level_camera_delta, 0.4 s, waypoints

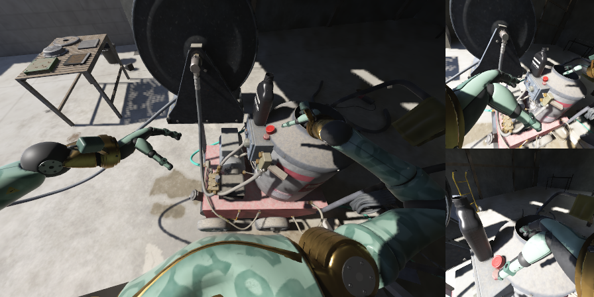R 249 364 383, -42 71 57, 81 0 59, 81, tips 13 -10 103, 18 89 104, 3 90 105. L -122 300 210, 83 56 -5, 1 -11 -99, 81, tips 13 10 103, 18 -89 104, 3 -89 105. Head -14 54. Camera 1357, 0 82 58, 100 0 0

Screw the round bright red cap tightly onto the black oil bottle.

R500509500500499501500t500500500i500500500 L501510500500500500500
